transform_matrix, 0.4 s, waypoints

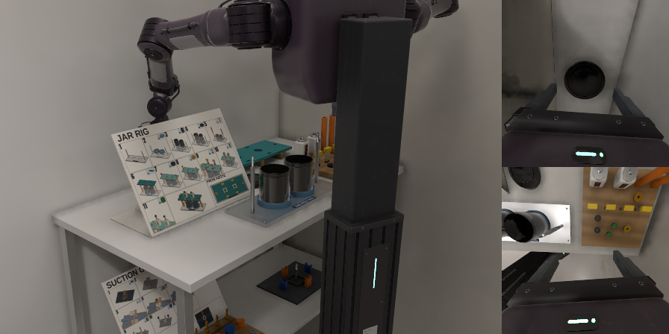R 365 -277 229, 0 0 -100, 49 -87 0, 106. L 575 285 50, 1 0 -100, 93 38 0, 109. Base. Camera -1086 818 653, 84 -43 -33, -46 -89 0
right matrix: 0.869 0.495 -0.003 0.365 0.495 -0.869 -0.001 -0.277 -0.003 -0.001 -1.000 0.229; gripper: 0.106
left matrix: -0.377 0.926 0.005 0.575 0.926 0.377 -0.005 0.285 -0.006 0.003 -1.000 0.050; gripper: 0.109
base: 0.000 0.000 0.000

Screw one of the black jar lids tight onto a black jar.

right matrix: 0.869 0.495 -0.004 0.365 0.495 -0.869 -0.001 -0.277 -0.004 -0.001 -1.000 0.229
left matrix: -0.377 0.926 0.005 0.574 0.926 0.377 -0.005 0.285 -0.007 0.003 -1.000 -0.009
